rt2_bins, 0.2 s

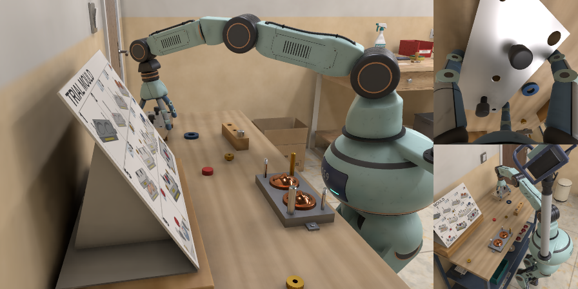R 536 -366 45, -15 3 -99, -97 20 16, 142, tips 0 -82 147, 71 41 147, -71 41 147. Base. Camera 562 871 428, -17 -92 -36, -98 18 0

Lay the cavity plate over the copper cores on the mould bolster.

0 128 128 128 128 128 128 0 128 132 128 125 126 128 131 126 128 128 128 128
